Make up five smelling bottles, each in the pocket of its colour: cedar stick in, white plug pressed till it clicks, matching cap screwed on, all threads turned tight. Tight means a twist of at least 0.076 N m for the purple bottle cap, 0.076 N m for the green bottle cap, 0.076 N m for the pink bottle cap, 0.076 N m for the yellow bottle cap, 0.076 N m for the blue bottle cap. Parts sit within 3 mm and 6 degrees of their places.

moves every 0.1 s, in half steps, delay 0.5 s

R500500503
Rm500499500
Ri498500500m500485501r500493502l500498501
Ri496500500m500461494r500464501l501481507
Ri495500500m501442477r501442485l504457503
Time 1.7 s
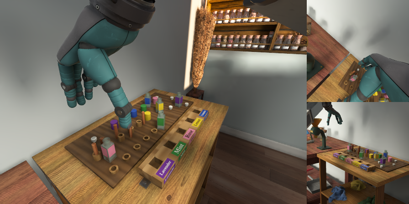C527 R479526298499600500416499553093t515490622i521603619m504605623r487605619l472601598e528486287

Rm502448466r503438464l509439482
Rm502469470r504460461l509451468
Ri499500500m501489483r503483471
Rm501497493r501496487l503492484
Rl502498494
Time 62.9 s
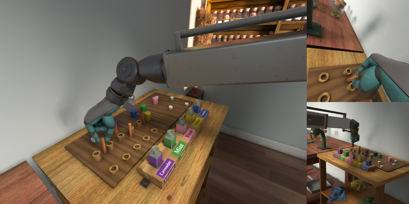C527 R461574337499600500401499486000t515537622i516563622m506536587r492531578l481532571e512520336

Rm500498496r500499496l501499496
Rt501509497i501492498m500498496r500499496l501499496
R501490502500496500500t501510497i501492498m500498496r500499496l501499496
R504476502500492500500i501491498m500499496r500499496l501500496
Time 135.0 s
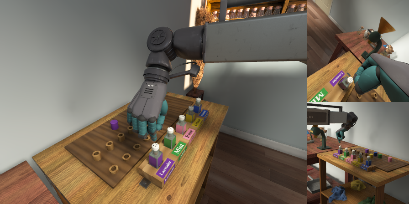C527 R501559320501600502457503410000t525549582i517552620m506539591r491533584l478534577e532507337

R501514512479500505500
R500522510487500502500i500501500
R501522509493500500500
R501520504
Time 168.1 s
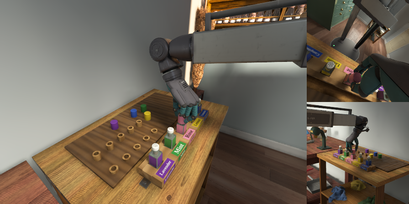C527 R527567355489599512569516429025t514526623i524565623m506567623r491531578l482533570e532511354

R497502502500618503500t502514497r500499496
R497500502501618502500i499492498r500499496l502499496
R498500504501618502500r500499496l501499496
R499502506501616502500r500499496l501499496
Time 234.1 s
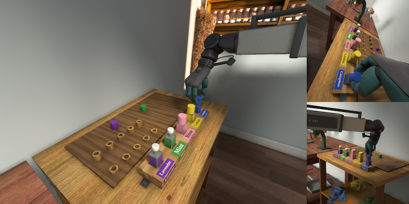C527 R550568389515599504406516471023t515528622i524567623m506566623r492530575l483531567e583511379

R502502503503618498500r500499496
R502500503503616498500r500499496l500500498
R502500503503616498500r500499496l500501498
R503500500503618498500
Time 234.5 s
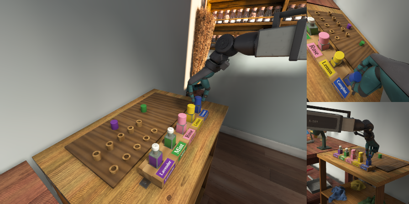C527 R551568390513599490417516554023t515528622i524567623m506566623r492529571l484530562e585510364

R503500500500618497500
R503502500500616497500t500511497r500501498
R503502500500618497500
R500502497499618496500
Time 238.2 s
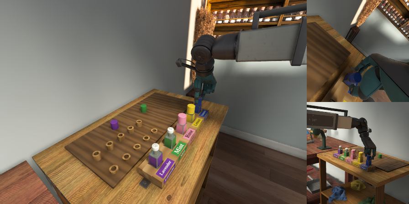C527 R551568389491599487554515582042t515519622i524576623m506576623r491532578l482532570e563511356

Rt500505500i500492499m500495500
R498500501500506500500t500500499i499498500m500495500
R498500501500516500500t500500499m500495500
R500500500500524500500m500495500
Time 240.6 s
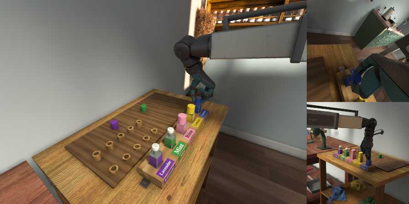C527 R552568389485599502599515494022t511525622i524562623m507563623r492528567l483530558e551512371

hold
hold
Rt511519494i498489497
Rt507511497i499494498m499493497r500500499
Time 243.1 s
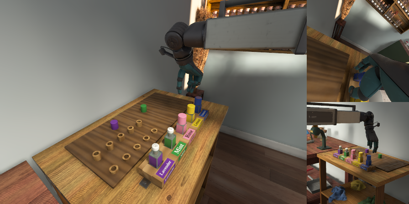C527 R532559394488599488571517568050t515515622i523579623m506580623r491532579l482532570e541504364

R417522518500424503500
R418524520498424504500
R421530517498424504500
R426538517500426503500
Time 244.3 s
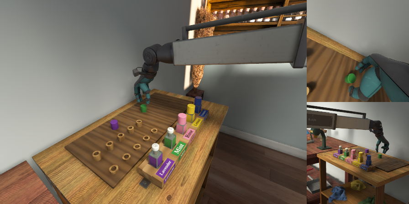C527 R489576403512598486436519575050t515515622i523579623m506580623r491532579l482532570e524519378

R500502503t500501500i500498500m500498500
R500510500t500504500i500495500m500495500
R500518497i500495500m500495500
R502522499t500504500i500495500m500494500
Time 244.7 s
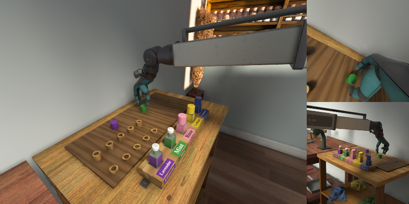C527 R489576403512598485436519574050t515515622i523579623m506580623r491532579l482532570e524519378

R500524500i500496500m500494500
R500520500i500496500m500494500
R500514500t500503500i500496500m500494500
Rt500504500i500496500m500494500
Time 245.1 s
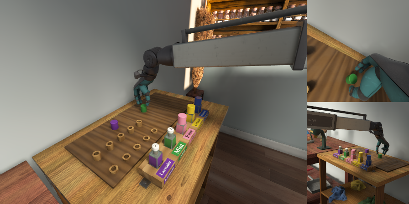C527 R489578402512598485436519574043t515518622i523576623m506576623r491532579l482532570e524521378

Rt500505500i500496500m500494500
Rt500505500i500496500m500494500
Rt500505500i500496500m500494500
Rt500499500i500496500m500499500
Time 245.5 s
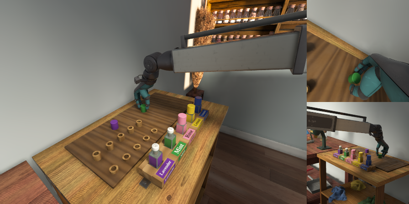C527 R489583402512598485436519574035t515520622i523571623m506569623r491532579l482532570e524524378

Rt500499500i500495500m500500499
Rt500503499i500499500m500497499
Rt501510498i500499499m500494498r500499498l501500500
Rt501515497i499497499m500492498r501499496l501499497
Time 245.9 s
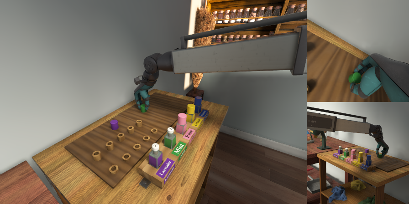C527 R489583402512598485436519574026t515524622i523566623m506564624r491532579l482532570e524524378

Rt501514497i499496499l502499496
Ri499495499r500499496l502499496
Ri499494499m499492497r500499496l501499496
R501500502500498500500r500499496l501499496
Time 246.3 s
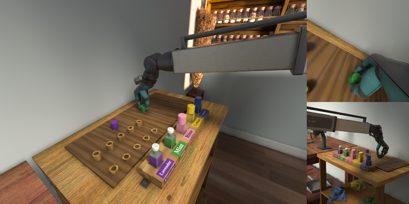C527 R489583402512598485436519574026t515523622i524564623m506563623r491532579l482532570e524524378

R502490496500488500500r500499496l501499496
R503476490500476500500r500499496l501500496
R508468474500452500500t500513497m500492497r500499496
R515468459500430500500t500513496r500499496
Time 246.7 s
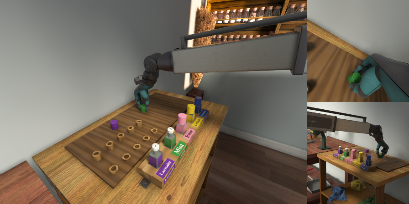C527 R489583402511598485436519574023t515525622i523564623m507562624r492530575l484531565e524524378

R520472449498420501500r500499496l500500498
R520474446498418501500
R520476446497418500500m499491496r500500496l500501499
R522478445497418500500
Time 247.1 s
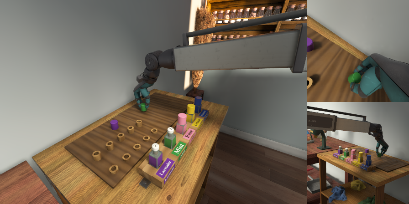C527 R490579399514598489422518560023t515525622i523564623m506562624r492529570l484530560e527521377

R522480445498418501500
R522480442498416501500r500500497
R522480442497416500500
R522480445497418500500
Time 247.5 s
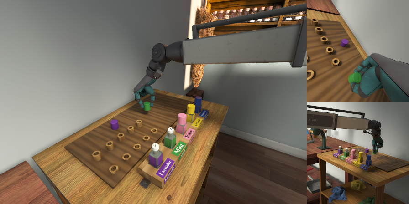C527 R494573388519598499402519505023t515525622i523564623m506562624r492528567l484530557e532515376

R522480445499418498500
R523480444499418498500
R523482444499418498500
R523482446499418498500
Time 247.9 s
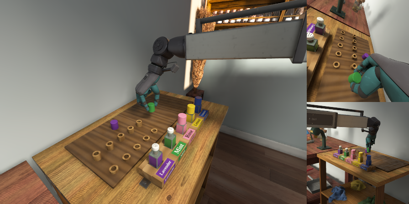C527 R498569378516598510413519454023t515525622i523564623m506562623r492529565l484531557e533513375

R523480446499418498500
R523480446499418498500
R525482445499418498500
R526484447499420498500
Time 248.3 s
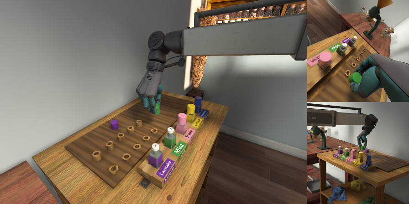C527 R503565366508598518456519412023t515525622i523564623m506562623r492529565l483531557e529509370

R525486445499420498500
R523488446499420498500
R520500453500426497500
R516512464502438499500
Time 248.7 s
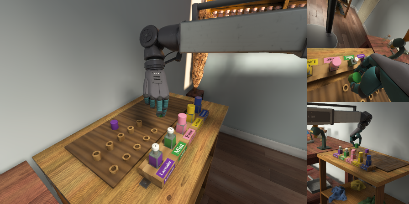C527 R508561354496598520515520403023t515525622i523564623m506562623r492529565l483531557e524505360

R510510480500464500500
R504504495499488498500
hold
R498500501
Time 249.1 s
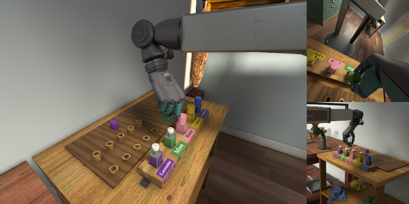C527 R513558342486598514567520429023t515525622i523564623m506562623r492529565l483531557e521502345

hold
R500504500496500495500
R500508500495500489500t499513497
R501512502496500491500
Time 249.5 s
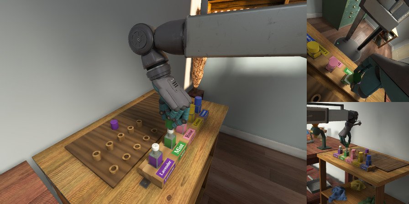C527 R514560338483598511582520446023t515525622i523564623m506562623r492529565l483531557e521504336

R501516502
R501520502
R500520503
R500518503
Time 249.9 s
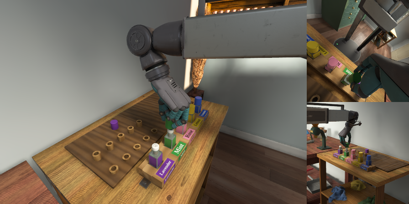C527 R514560337487599509583515446023t515525622i523564623m506562623r492529565l483531557e519505337

R501514502
hold
hold
R498500501
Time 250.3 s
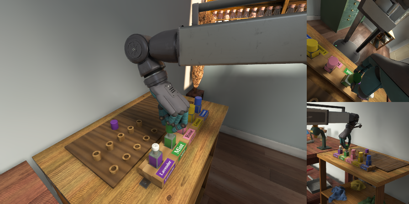C527 R514565337489599508583514446023t514525622i523564623m506562623r492529565l483531557e518509337

hold
hold
R500500503500508500500
R500500503500522500500
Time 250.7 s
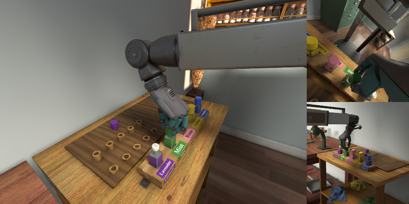C527 R514566337489599508583514446023t514525622i523564623m506562623r492529565l483531557e518511337

R498502501500550500500
R497502500498582501500
R496502501498602501500t502513497
R497502502500610500500
R495502504500610500500
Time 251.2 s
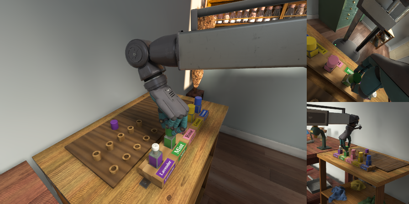C527 R514566337489599509580514442023t514525622i523564623m506562623r492529565l483531557e518511337

R495502504500610500500
R495502504498610501500
R496502505500610503500
R498502504501610502500
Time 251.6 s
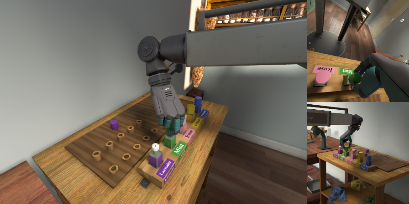C527 R514567337498599514520514403023t514525622i523564623m506562623r492529565l483531557e528511346

R499502506501610502500
R499502506501610502500
R500502507503610500500
R502502506503608500500
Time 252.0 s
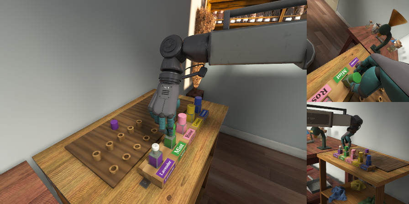C527 R513567337508599511443514419023t515525622i523564623m506562623r492529565l483531557e544510345

R502502506501608502500
R504502505503610500500
R504502505503610500500
R504502505503610500500
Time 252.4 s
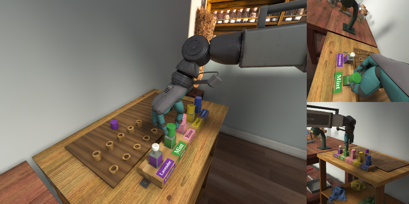C527 R513567338514599503404514477023t515525622i523564623m506562623r492529565l483531557e553510337

R504502505502610499500
R502502503502608499500
R504502502503608498500
R504502502503610498500
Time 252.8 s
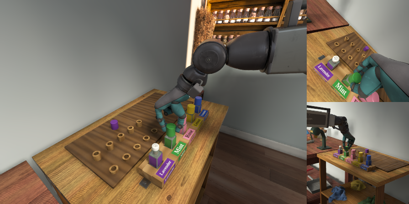C527 R514566339510599491423513563023t515525622i523564623m506562623r492529565l483531557e555510320

R503502500500610497500
R503502498499610498500
R503502498500610497500
R502502499500610497500
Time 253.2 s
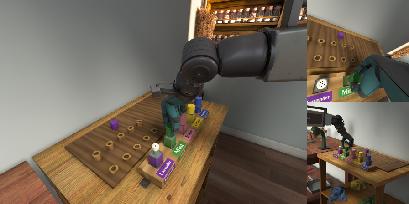C527 R514567339500599486493513599023t515525622i523564623m506562623r492529565l483531557e544510312

R499502498499610498500
R499502498498610497500
R499502498498608497500
R499502498499580498500
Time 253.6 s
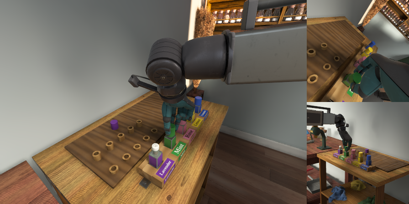C527 R515567338489599491568514572023t515525622i523564623m506562623r492529565l483531557e528511315

R498502501499536498500
R500502503499510498500
hold
Rt500512497
